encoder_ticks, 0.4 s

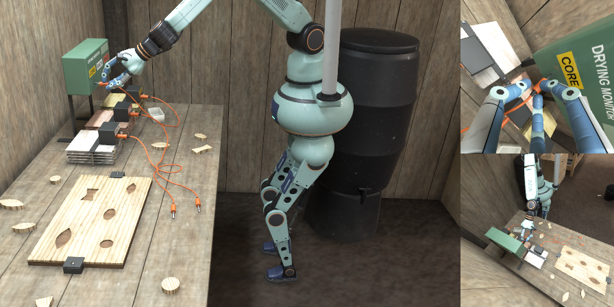R joints -27 40 84 100 -21 -26, 700 265 1045, 76 2 -65, 35 -85 39, 19, tips 0 -20 151, 12 6 149, -16 10 149. Torso joints 310. Base. Camera 326 1684 1529, -3 -88 -47, -100 2 3
1743,2505,3008,3184,1812,1753,19,0,-20,151,12,6,149,-16,10,149,310,0,0,2048

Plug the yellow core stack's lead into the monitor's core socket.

1726,2511,3000,3208,1761,1766,17,0,-21,151,8,4,148,-16,10,149,310,0,0,2048
